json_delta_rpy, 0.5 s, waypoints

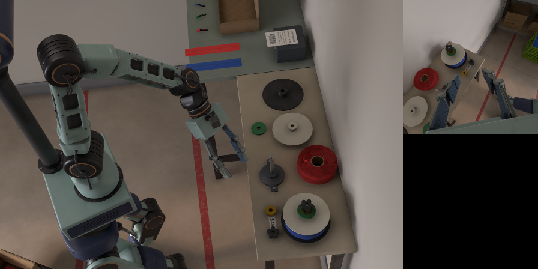R 401 -170 1052, 19 -58 -80, -92 -38 6, 61. Camera 122 -928 2346, 15 56 -81, 90 -41 -12

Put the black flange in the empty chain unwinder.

{"arm": {"position": {"x": 113.2, "y": 93.8, "z": -64.2}, "rotation": {"roll": 27.8, "pitch": -18.2, "yaw": 3.0}}}
